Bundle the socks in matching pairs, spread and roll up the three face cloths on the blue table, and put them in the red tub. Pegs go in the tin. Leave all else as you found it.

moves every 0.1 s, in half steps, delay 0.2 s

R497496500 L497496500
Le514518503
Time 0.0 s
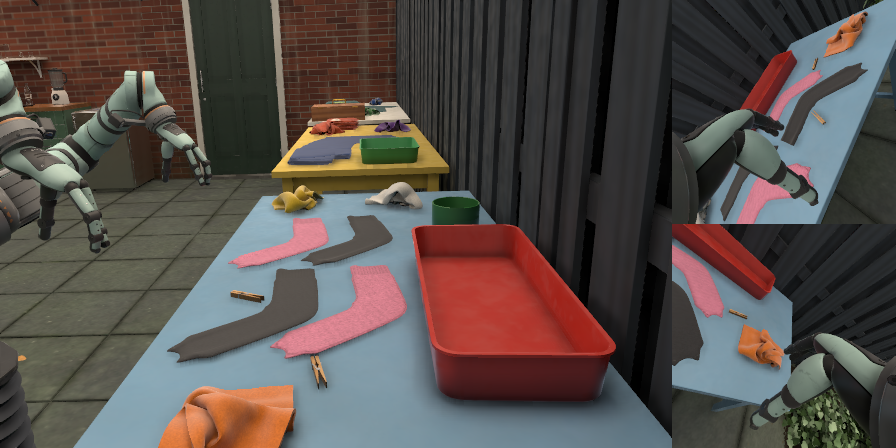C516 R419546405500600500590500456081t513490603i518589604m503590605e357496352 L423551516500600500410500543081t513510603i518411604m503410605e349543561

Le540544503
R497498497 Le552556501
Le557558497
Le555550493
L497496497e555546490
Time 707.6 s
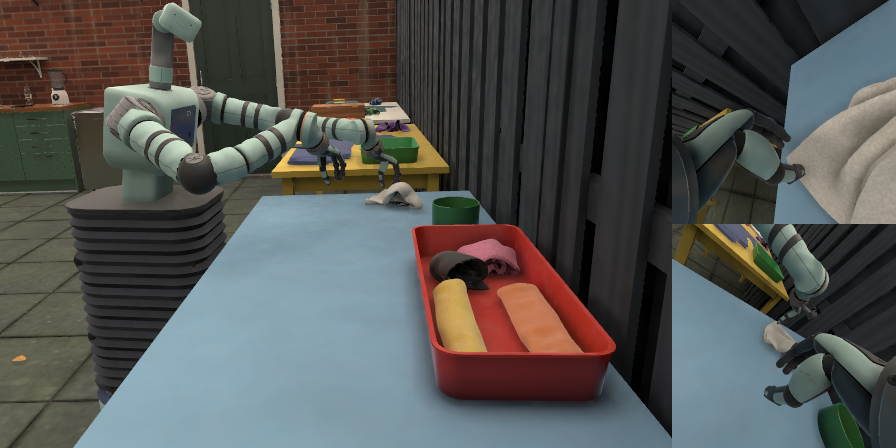C516 R498574609511598514561482577029t513519604i518560606m503560606e423554543 L542595676497600499417497444035t513484604i518437605m503437605e460544705

L497514503
L496508501499500501500
hold
hold
hold
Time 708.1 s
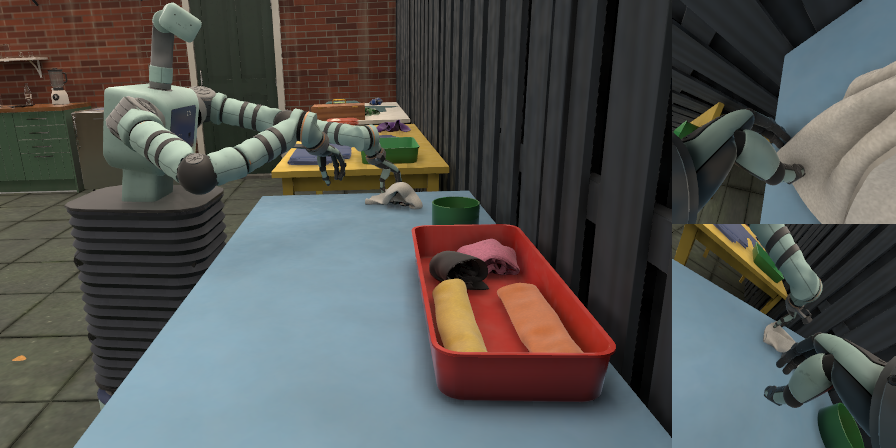C516 R498574609511598514561482577029t513519604i518560606m503560606e423554543 L543600676494600497418493443035t513484604i518437605m503437605e459544699

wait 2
L493496504
L490498504
hold
L494496503
hold
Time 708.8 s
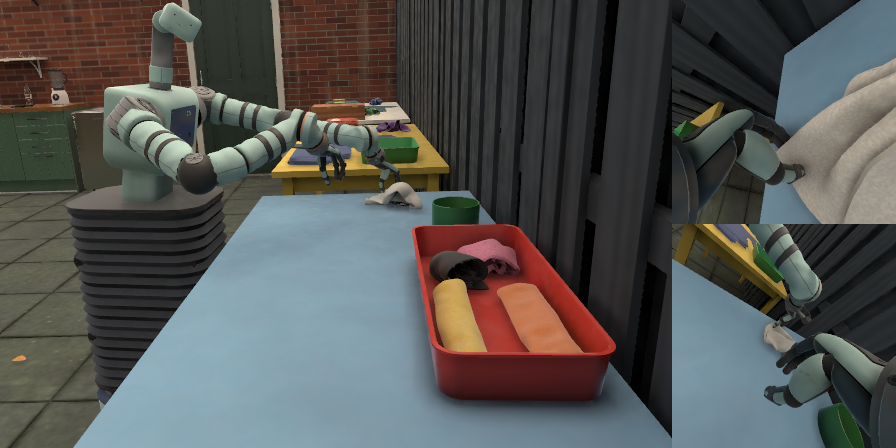C516 R498574609511598514561482577029t513519604i518560606m503560606e423554543 L542601676494600497418493443035t513484604i518437605m503437605e459545700

hold
L493496501t500495500i500505500m500505500
hold
L493496501t500495500i500505500m500505500
L492496500t500496500i500505500m500505500
Lt500496500i500505500m500505500
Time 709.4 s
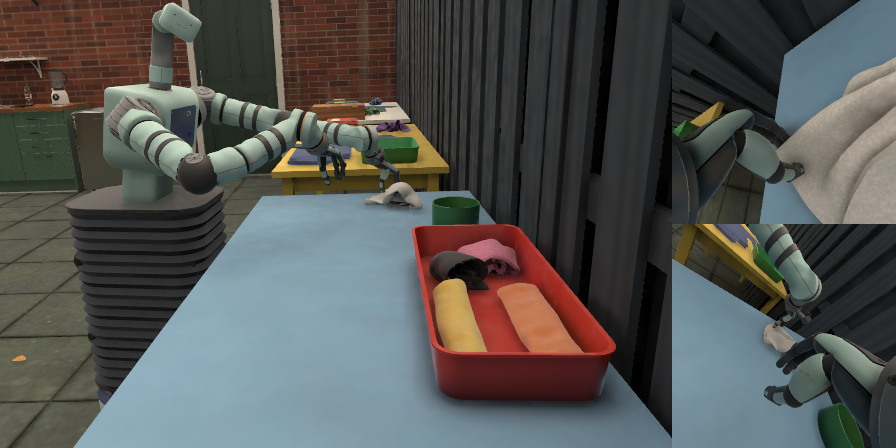C516 R498574609511598514561482577029t513519604i518560606m503560606e423554543 L542600676494600497418493443029t513481604i518440605m503440605e459545700

L493496501t500496500i500505500m500505500
Lt500496500i500505500m500505500
L493496501t500496500i500506500m500505500
Lt500495500i500506500m500505500
L493498501499500499500t500495500i500506500m500505500
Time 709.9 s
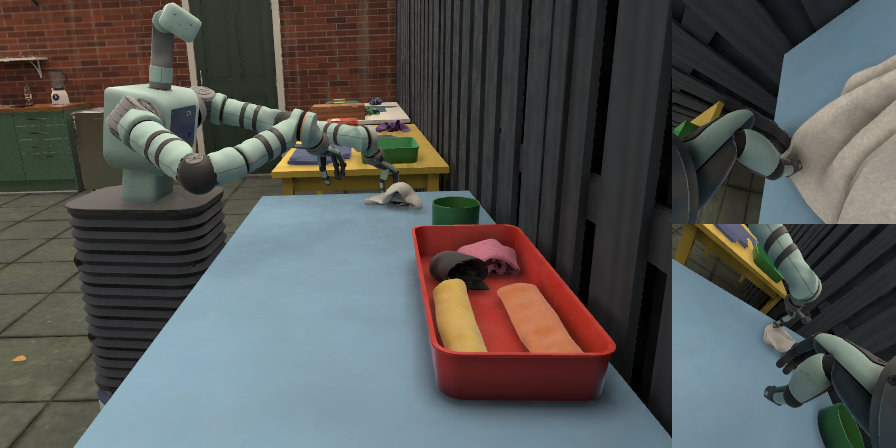C516 R498574609511598514561482577029t513519604i518560606m503560606e423554543 L542600676494600497418493443017t513476605i518447606m503447605e459545701

L492498500t500495500i500507500m500505500
Lt500494499i500507499m500506499
L494496500t500493499i500509498m500506499
L494498500t500497499m500507499
L493498499
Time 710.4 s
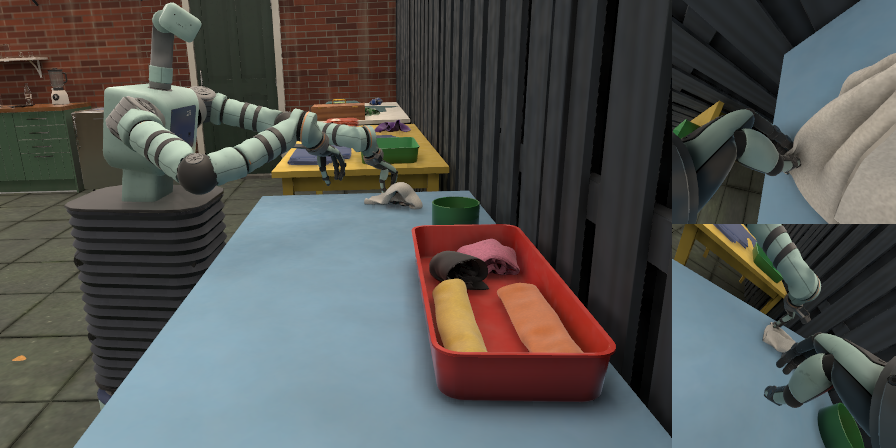C516 R498574609511598514561482577029t513519604i518560606m503560606e423554543 L541600675495600496418493443007t513473605i518454607m503453606e459546702

Lt500496499i499504499
Lt500487497i498508497m501503498
Lt501479493i498512495m501505496
Lt502474490i498516492m501507495
Lm501508496
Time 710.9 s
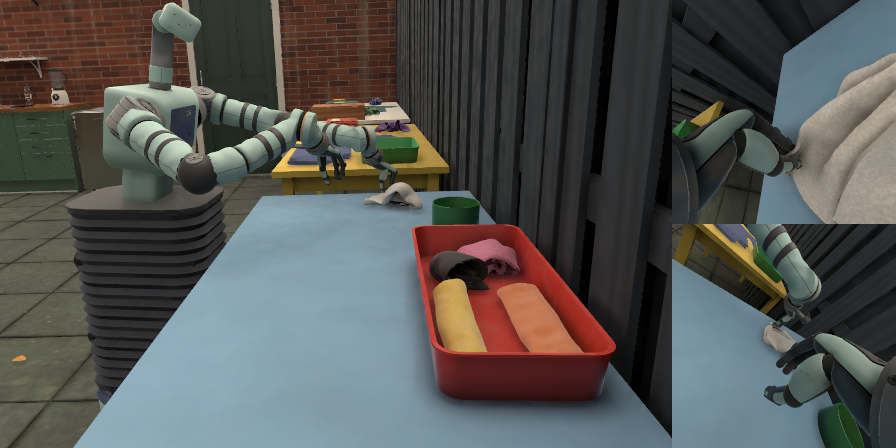C516 R498574609511598514561482577029t513519604i518560606m503560606e423554543 L541601675495600496418493443004t513474605i518457606m503457606e459546702

Li498515493
hold
hold
L494490500
L493482499501500499500
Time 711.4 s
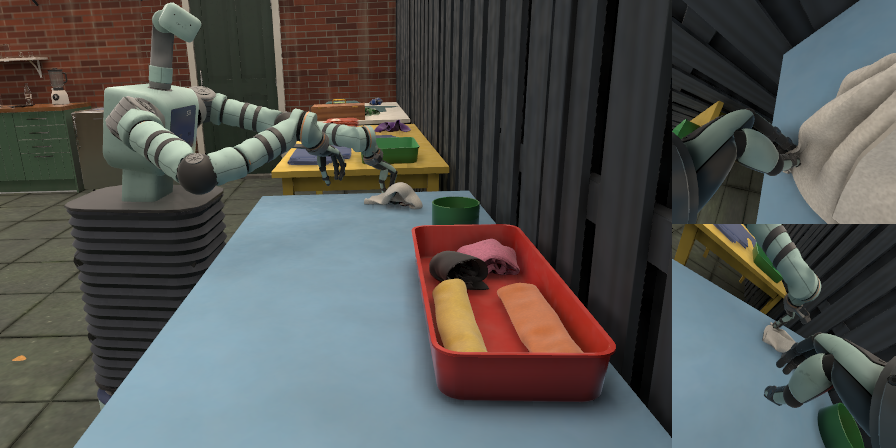C516 R498574609511598514561482577029t513519604i518560606m503560606e423554543 L541601675495600496418493443002t513472605i519458606m504457606e459546702

L494474497503502497500
L493464496503502494500
L490454493503502494500
L489450492503504494500
L489448492504504493500e506482511
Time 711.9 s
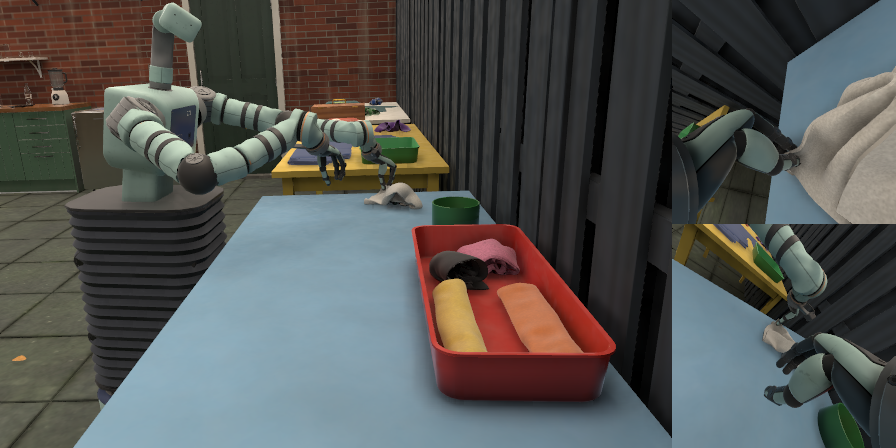C516 R498574609511598514561482577029t513519604i518560606m503560606e423554543 L540593673498600498417497444001t513472605i519458606m504457606e460545706

L487448490504506493500e506480508
L489448489504506493500e504482504
L487448487504506493500
L489448489504506493500
L489448489504506493500
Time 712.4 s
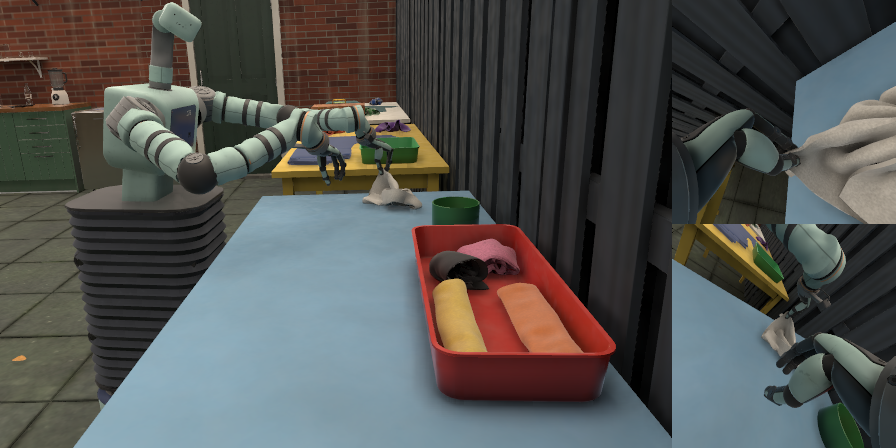C516 R498574609511598514561482577029t513519604i518560606m503560606e422553543 L538581670504600502415505448001t514471605i519458606m504457606e461541709

L487448487504508493500
L486448489504508493500
L486448489504508493500
L486450489503510494500
L484450490503510494500
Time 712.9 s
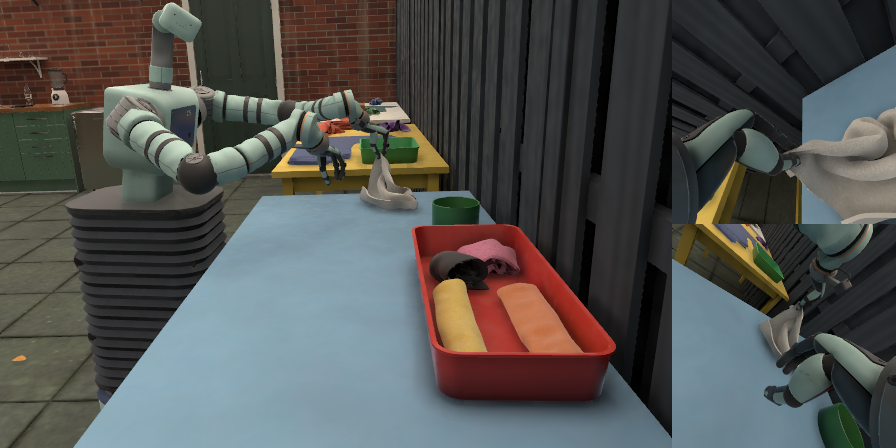C516 R498574609511598514561482577029t513519604i518560606m503560606e423554543 L536567667512599506412513455001t514471605i519458606m504457606e461537711

L486448492504510493500
L486448492504510493500
L484450490503508494500
L483456492503508494500e503480503
L484464493501506496500e501482504
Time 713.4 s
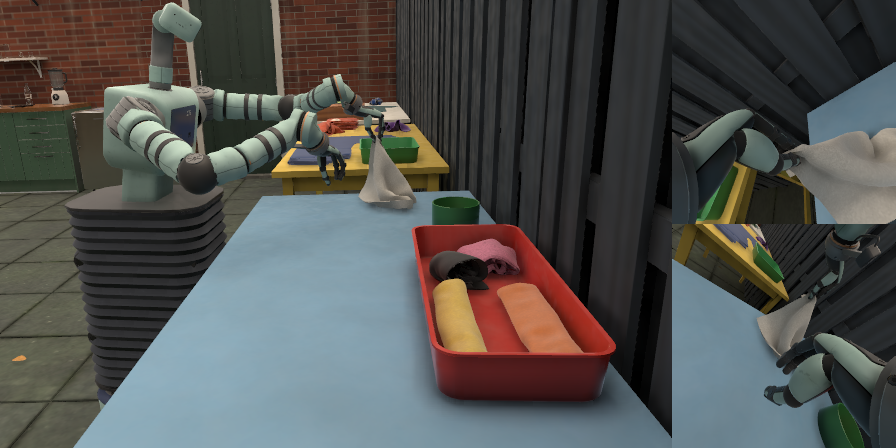C516 R498574609511598514561482577029t513519604i518560606m503560606e423554543 L532554664519598508409520464001t514471605i519458606m504457606e462533713

L490474496500504497500
L493478499500504497500
L494488500
hold
hold
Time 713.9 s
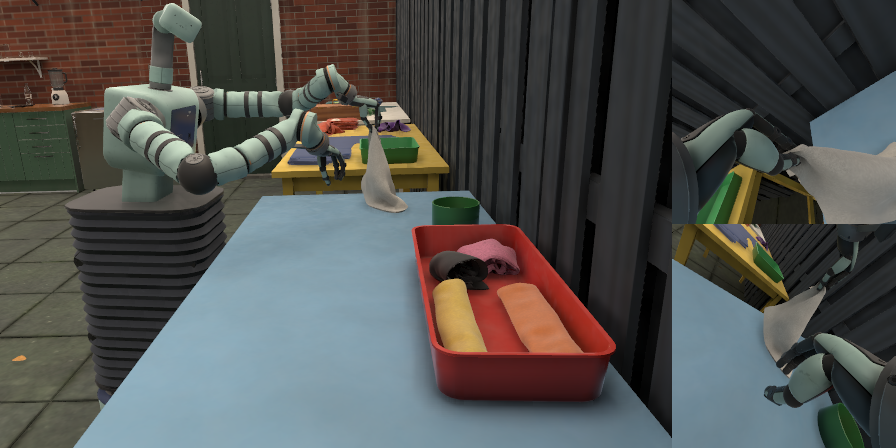C516 R498574609511598514561482577029t513519604i518560606m503560606e423554543 L530546662523597508408524469001t514471605i519458606m504457606e462529715

hold
hold
L499496501
L500496500
hold
